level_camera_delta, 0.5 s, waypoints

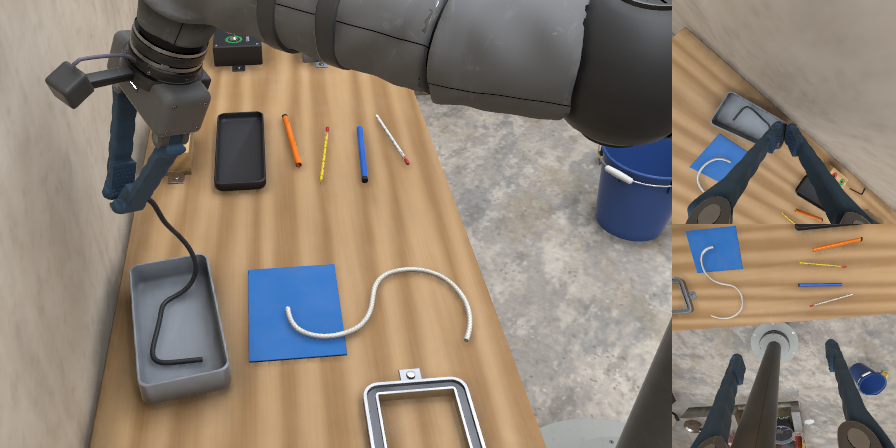R 170 358 812, 0 100 0, -18 0 98, 124. L -210 431 573, -39 92 5, -58 -28 76, 4. Camera 624, 0 63 77, 100 0 0

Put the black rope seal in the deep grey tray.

R500500500 L535608455502492491496
